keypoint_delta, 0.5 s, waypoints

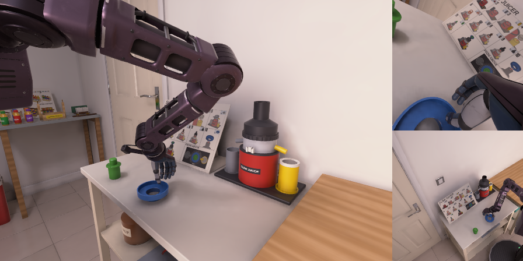R -125 324 634, 0 100 0, 23 0 97, 22, tips 12 22 104, 18 57 105, 3 57 106, -10 57 102, -23 59 92. Base. Camera 367, 0 24 97, 100 2 0

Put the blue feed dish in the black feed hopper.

R500511500502501504500501495t500502500i500498500m500497500r500497500l500497500 B500500500
